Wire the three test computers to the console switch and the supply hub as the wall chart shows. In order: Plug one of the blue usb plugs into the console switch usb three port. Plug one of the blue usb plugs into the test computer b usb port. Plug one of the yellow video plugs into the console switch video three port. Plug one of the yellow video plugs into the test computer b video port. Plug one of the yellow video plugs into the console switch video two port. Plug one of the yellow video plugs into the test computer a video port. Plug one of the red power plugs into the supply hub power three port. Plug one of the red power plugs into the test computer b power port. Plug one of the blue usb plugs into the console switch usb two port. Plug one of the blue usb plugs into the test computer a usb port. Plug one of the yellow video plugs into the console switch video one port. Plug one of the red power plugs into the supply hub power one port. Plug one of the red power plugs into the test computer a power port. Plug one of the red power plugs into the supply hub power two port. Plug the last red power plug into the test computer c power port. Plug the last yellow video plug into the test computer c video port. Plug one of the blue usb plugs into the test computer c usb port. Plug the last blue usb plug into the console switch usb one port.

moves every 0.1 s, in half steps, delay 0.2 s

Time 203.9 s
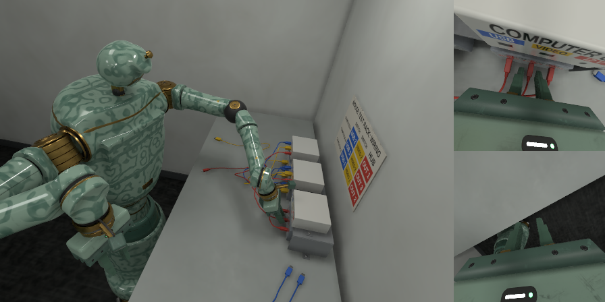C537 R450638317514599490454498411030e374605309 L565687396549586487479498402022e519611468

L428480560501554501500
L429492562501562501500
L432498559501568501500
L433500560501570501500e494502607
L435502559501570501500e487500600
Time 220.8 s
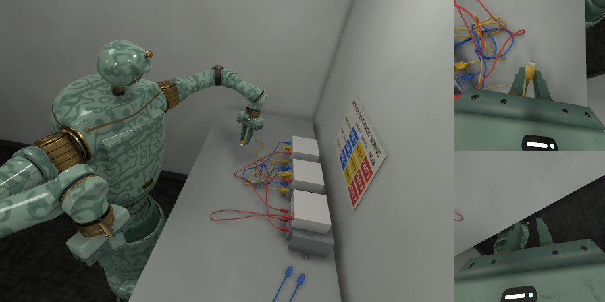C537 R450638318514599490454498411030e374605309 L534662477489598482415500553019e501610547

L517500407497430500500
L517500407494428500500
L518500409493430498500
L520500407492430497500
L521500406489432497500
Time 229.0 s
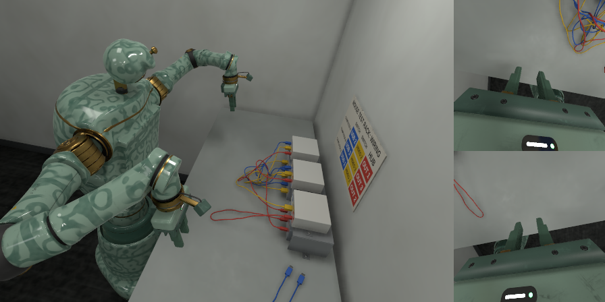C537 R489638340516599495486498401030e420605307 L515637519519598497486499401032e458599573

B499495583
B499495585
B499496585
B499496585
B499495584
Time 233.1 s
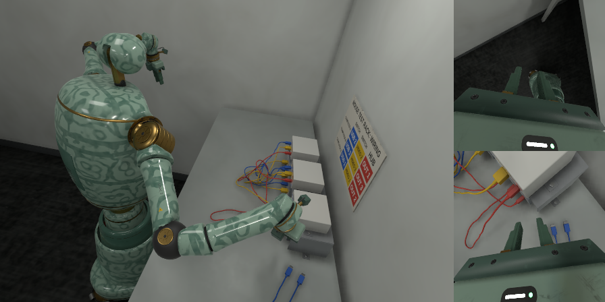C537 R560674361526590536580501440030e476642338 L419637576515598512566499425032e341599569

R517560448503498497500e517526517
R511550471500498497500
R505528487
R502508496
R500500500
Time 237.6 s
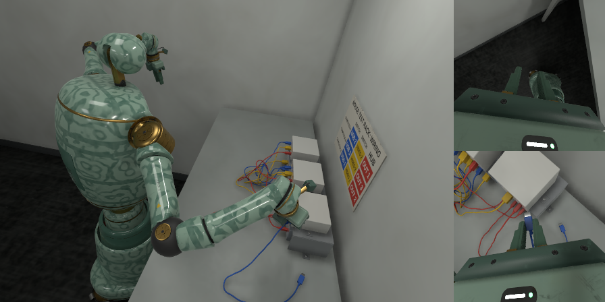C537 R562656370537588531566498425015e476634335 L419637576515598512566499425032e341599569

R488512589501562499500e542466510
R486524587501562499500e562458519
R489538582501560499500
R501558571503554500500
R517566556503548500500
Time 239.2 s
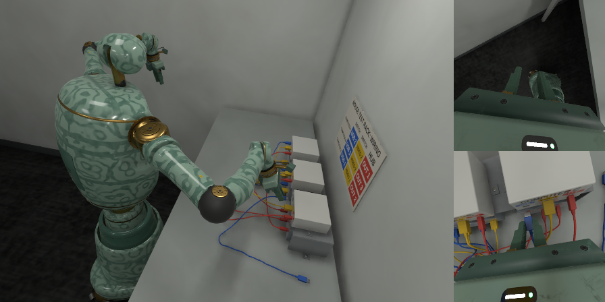C537 R566672405550585487480497402015e503618349 L419637576515598512566499425032e341599569

R514498498
R514498498
R514498498
R511498497
hold
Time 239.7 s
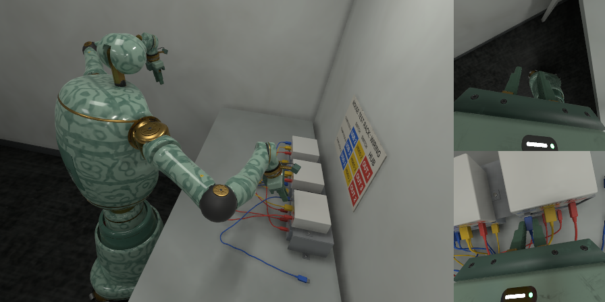C537 R570672404549587488480498402015e504617350 L419637577515598512566499425032e341599569

R509500497
hold
R509500497
R518500496
R527500494
R527500494
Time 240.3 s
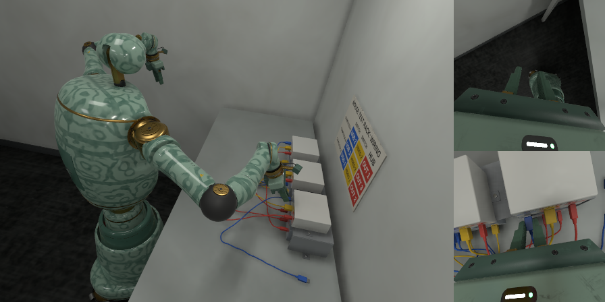C537 R570672404548587488480498402015e505617350 L419637576515598512566499425032e341599569

hold
hold
hold
R509500497
R497500500
R494500500
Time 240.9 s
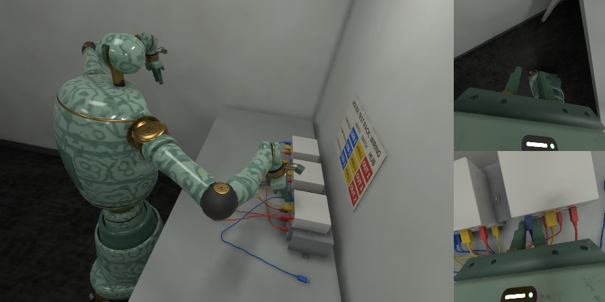C537 R571672403547587488480498402015e505617350 L418637577515598512566499425032e341599569

hold
hold
hold
R497498500501500501513
hold
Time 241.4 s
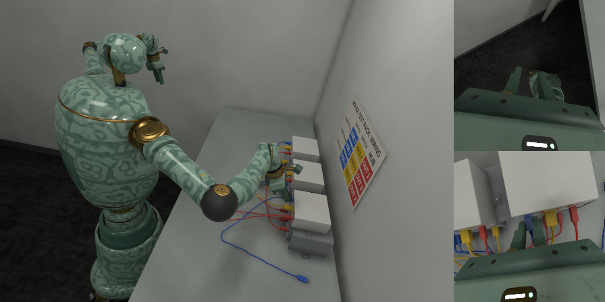C537 R571672403550586488480498402015e504617350 L419637576515598512566499425032e341599569

hold
hold
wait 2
R483476500
R469450496
R467430476499502499500
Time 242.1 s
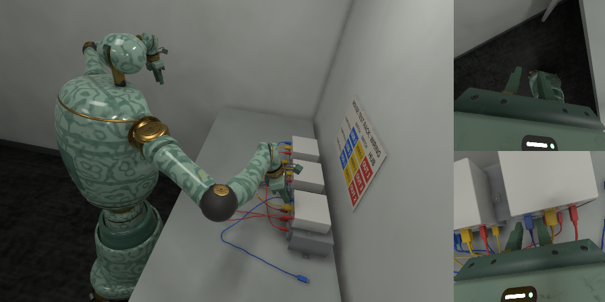C537 R571672403549586489480499402028e503617349 L419637576515598512566499425032e341599569

R477426450497504497503e461512473
R496442421497504497500e450520468
R511462401499506496500e444524467
R519478392499508496500e446524469
R520490390497508494500e448524475
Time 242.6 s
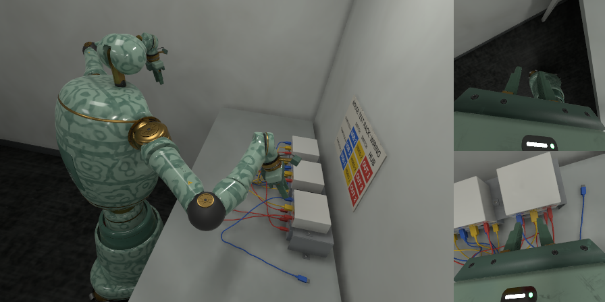C537 R566656392550585487478498402031e493621341 L419637577515598512566499425032e341599569

R521502392497508494500e454526480
R520512393497508494500e452528482
R518532397497508491500e457526486
R517550407497508491500e459526489
R515570423497506494500e466530493
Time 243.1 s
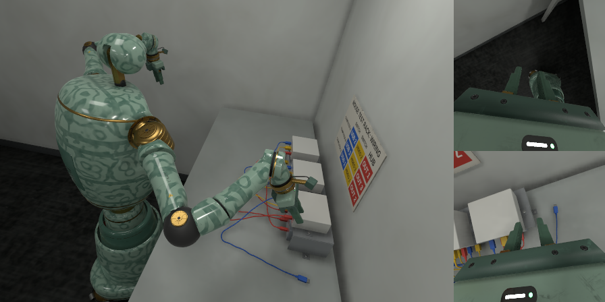C537 R571656363553583482471498404031e480628336 L419637577515598512566499425032e341599569

R513584435497506494500e476528498
R510594447497506494500e480526499
R508594456497506494500e489524503
R505584470e491520503
R502564484500502497500e497512503
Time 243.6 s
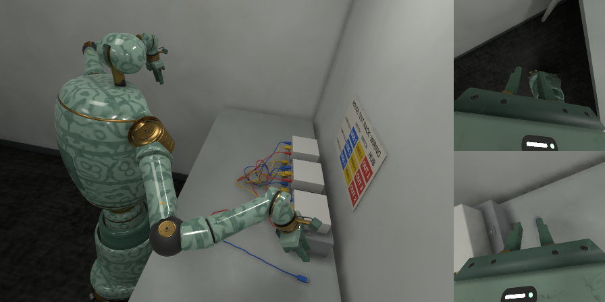C537 R574677345555580478466497406031e474635335 L419637576515598512566499425032e341599569

R500536494e499506501
Re499506501
hold
hold
R500518500
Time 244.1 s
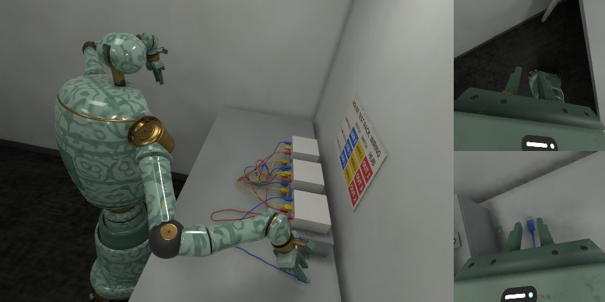C537 R574689342556579476464497407031e474637336 L419637576515598512566499425032e341599569

R501534499
R503536500
R500530500500502500500
R499520501
R499512501
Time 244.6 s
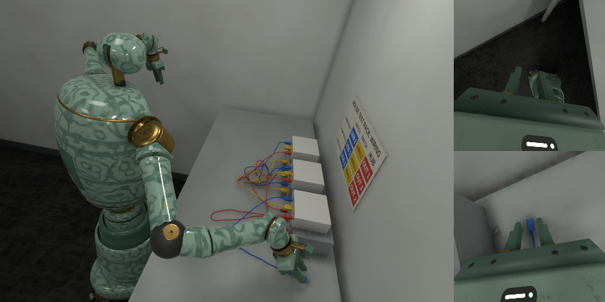C537 R575695342556579476464497407031e475637336 L419637576515598512566499425032e341599569

hold
hold
hold
R499500499500500500469
hold
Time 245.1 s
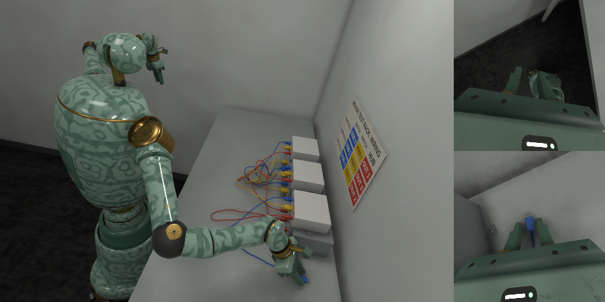C537 R575697342556579476464497407031e476638337 L419637576515598512566499425032e341599569

hold
hold
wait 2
R491470503500498500500
R481440507e473492489
R466420519500496500500e468494489
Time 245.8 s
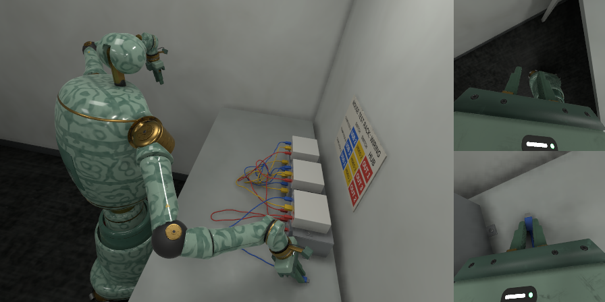C537 R574697342556579476464497407015e476638337 L419637576515598512566499425032e341599569

R451414530e462494489
R438416539500496503500e458488488
R432424548501496504500e465482489
R431430555501496507500e473476489
R432436562501496507500e483472491
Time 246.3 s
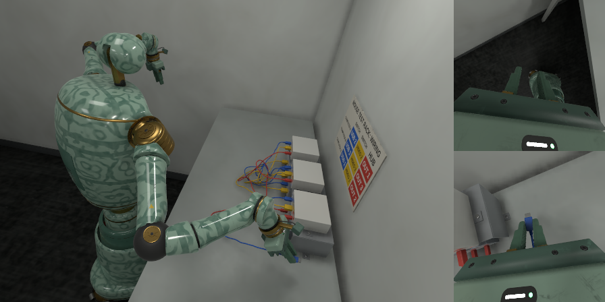C537 R561674350556580478467498406015e464635333 L419637576515598512566499425032e341599569

R443444576503496509500e507468493
R457454591503496511500e537460498 Le500500500
R476470603503496511500e566456506
R494484610503496511500e590456517
R507492615504496510500e607460531
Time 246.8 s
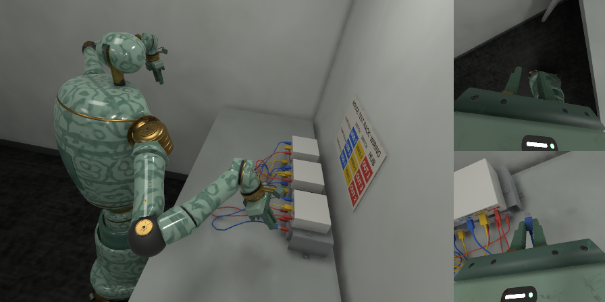C537 R548661371551584481470497405015e469626332 L419637576515598512566499425032e341599569

R515496615504496510500e613466541
R517498614503496509500e613470555
R517498611e606476562
R515500612501496504500
R518496612
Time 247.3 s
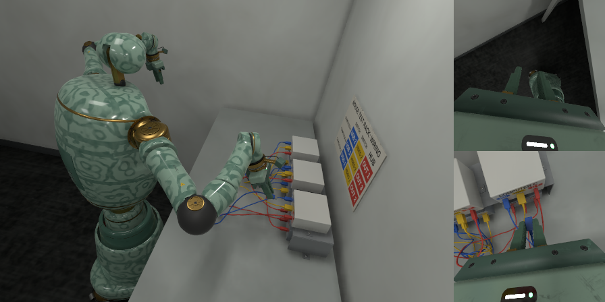C537 R552660401546587484473497404015e497617344 L419637576515598512566499425032e341599569

R517496611501496501500
R518496609501496499500
R518496609500494494500
R517496611
R515498609499496493500e550484602
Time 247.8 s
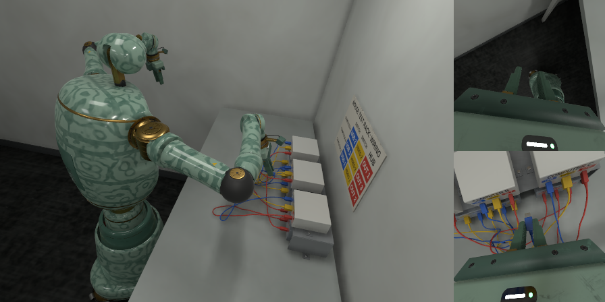C537 R558659430546587486476497403015e519614367 L419637576515598512566499425032e341599569

R514498611497496491500
R511500611499494490500
R508502611499494490500
R505504610500496489500
R504504612500496489500
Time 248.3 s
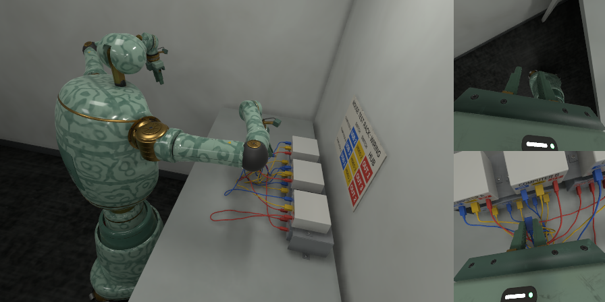C537 R561659460553584485480496402015e529611395 L419637577515598512566499425032e341599569

R504506612500496492500
R503508610500498492500
R503518608
R504534601500498494500
R508560581500498494500
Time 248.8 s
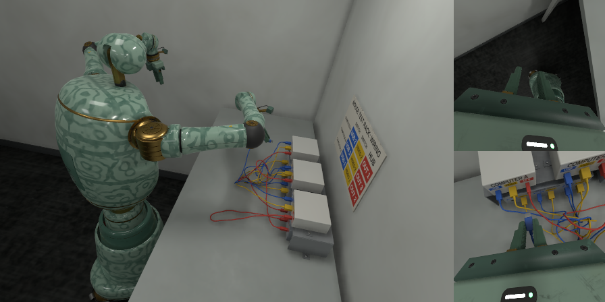C537 R562662489559579485480496402015e528612425 L419637577515598512566499425032e341599569

R510582557
R526592525
R547590500
R571572474
R586548460503500497500
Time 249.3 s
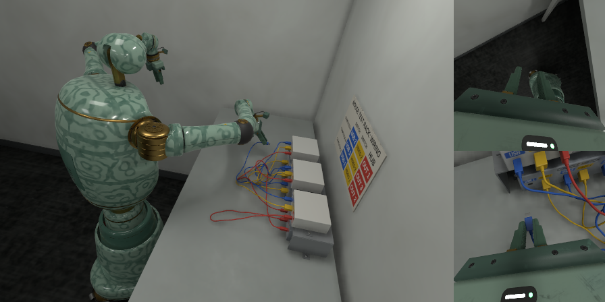C537 R567682502561578485481496402015e523625440 L419637577515598512566499425032e341599569

R582526456
R565512464
R537504476e505496490
R514500489
hold
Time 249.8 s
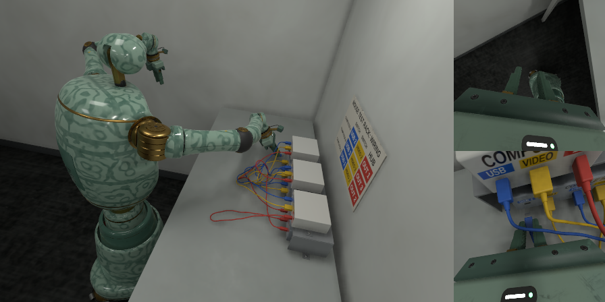C537 R584690494561578485480497402015e523629437 L419637577515598512566499425032e341599569

hold
hold
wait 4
R506498497500500503500
R513498496
R516498496500500503500
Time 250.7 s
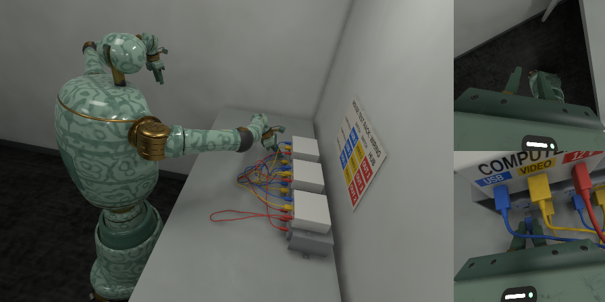C537 R584690493561578486481497402015e523629437 L419637577515598512566499425032e341599569

R513500496
R514500498
R516498496
R511496497
hold
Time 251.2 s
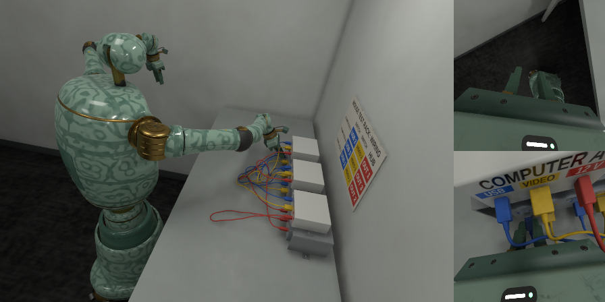C537 R588690493559579485481496402015e523629438 L419637577515598512566499425032e341599569

hold
R520496495
R530496494
R529498492
hold
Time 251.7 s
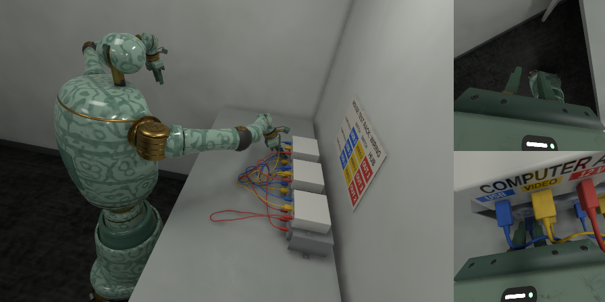C537 R589690492558580485481496402015e522630440 L418637576515598512566499425032e341599569

hold
R506496497
R496496498
R494496500
R494496500
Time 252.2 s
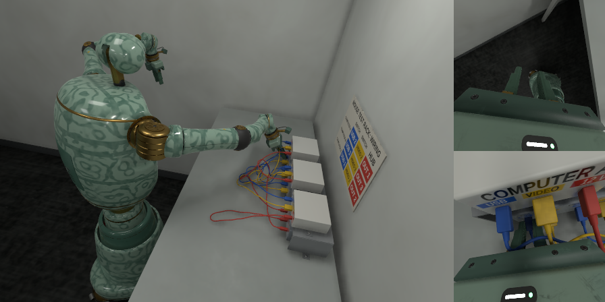C537 R590690492559579485481496402015e523629438 L419637577515598512566499425032e341599569

hold
hold
R494496500501500501513
hold
hold
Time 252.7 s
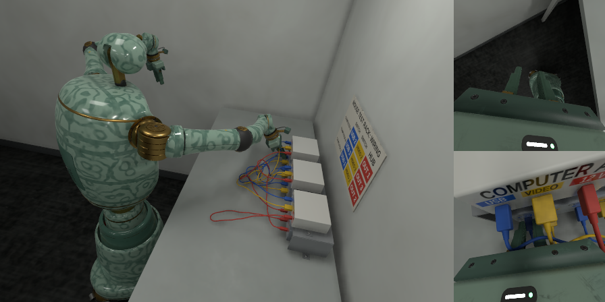C537 R590690492560579485481497402016e523629438 L419637577515598512566499425032e341599569

hold
hold
hold
hold
R479486506
R453472517
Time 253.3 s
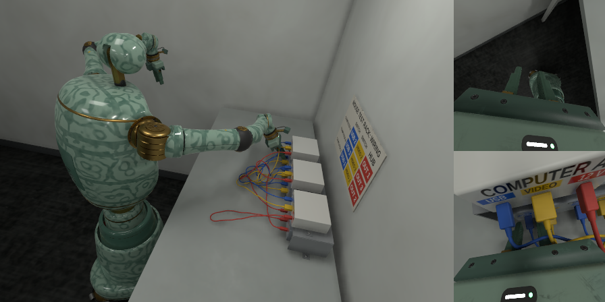C537 R589690492560579486481497402028e523629438 L419637577515598512566499425032e341599569

R433458525499500501500
R421452528
R417444523e506464497
R423438509500500503500
R447430482500500506500
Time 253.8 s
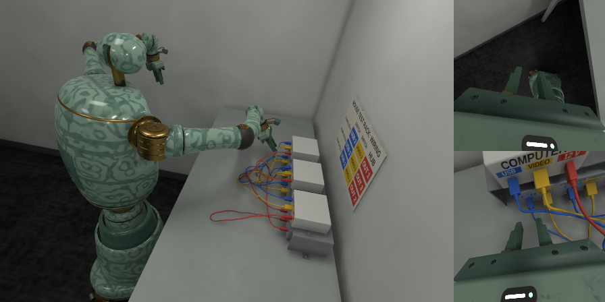C537 R573679498560579486481497402028e524624436 L419637577515598512566499425032e341599569

R472426455501500507500
R496436429501502507500
R511452413501502507500
R518472406501502507500
R520486402501500507500
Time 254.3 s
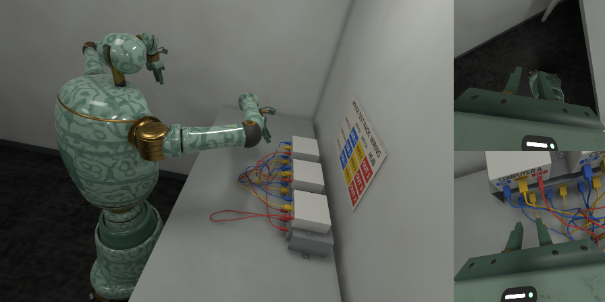C537 R566663486556582487481498402028e529614421 L419637577515598512566499425032e341599569

R520494399500500506500
R521496397500502506500
R527502400500502506500
R531508407500500506500
R533518436
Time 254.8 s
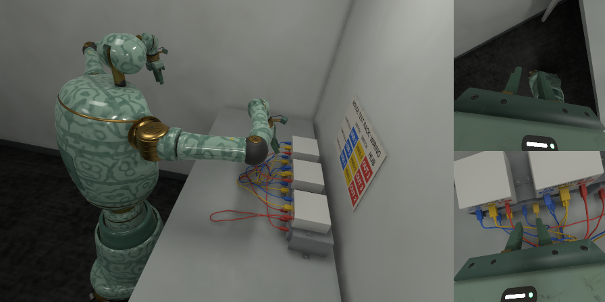C537 R572662460551585488481498402028e529614396 L419637577515598512566499425032e341599569

R532524464
R522518485
R509506495
hold
hold
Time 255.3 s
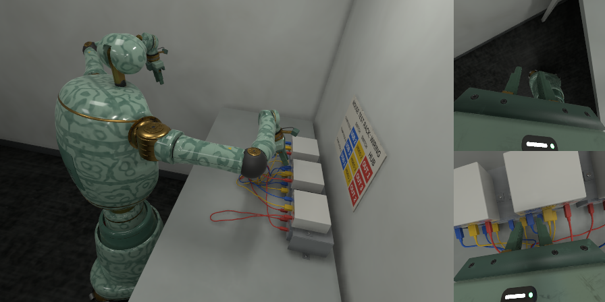C537 R578666451550586488481497402028e528617389 L419637577515598512566499425032e341599569

hold
hold
R499500501
hold
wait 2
R504512499
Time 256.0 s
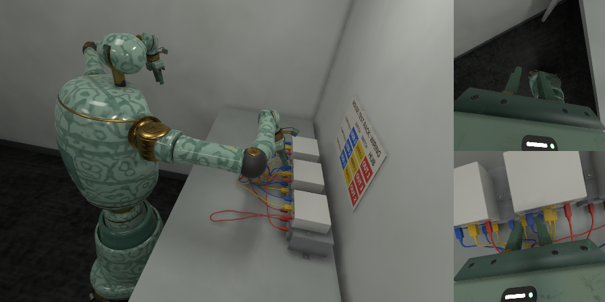C537 R578666451550586488481497402028e528617389 L419637577515598512566499425032e341599569

R509526497
R511528497
R507520499
hold
R500502500
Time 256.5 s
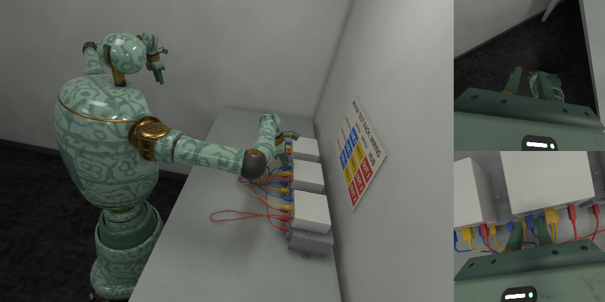C537 R580671450550586488481497402028e528619389 L419637577515598512566499425032e341599569

hold
R499498499501502501472
R499498499
R500498500501500499500
hold
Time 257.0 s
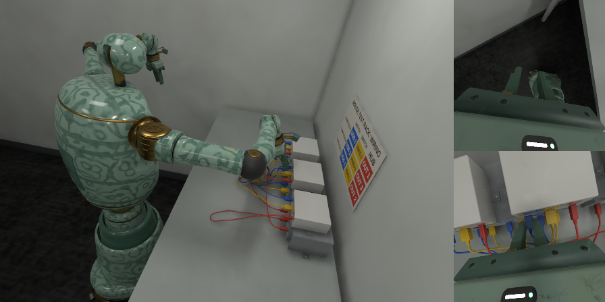C537 R580672451549586488480497402015e528619389 L419637577515598512566499425032e341599569

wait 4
R501496499
hold
hold
R511496497
R520496495
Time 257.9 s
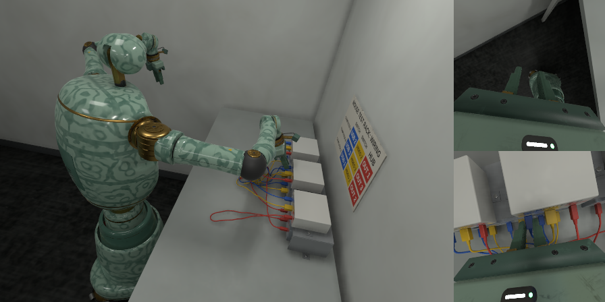C537 R580672450549586488480498402015e528619389 L419637577515598512566499425032e341599569

R520496495
hold
hold
R506498497500500494500
R496498498
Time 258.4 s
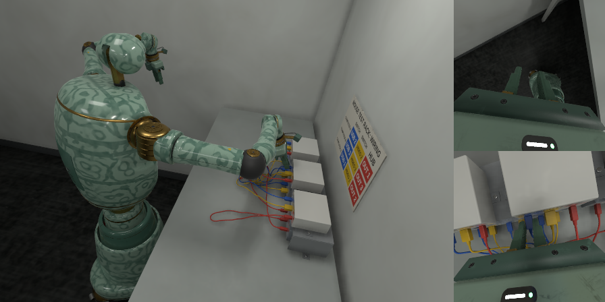C537 R581672450547587488481497402015e528619390 L418637577515598512566499425032e341599569

R494498500
hold
hold
R496498498500502500513
hold
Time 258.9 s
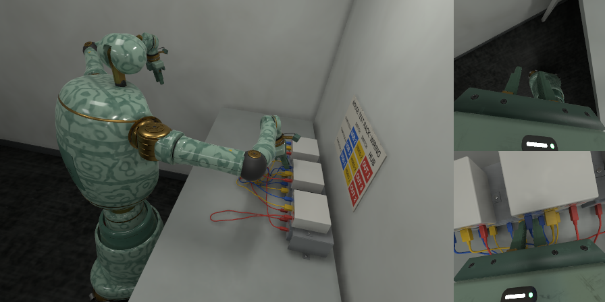C537 R581672450550586489481498402015e528619389 L419637577515598512566499425032e341599569

hold
hold
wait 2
R499498501
hold
hold
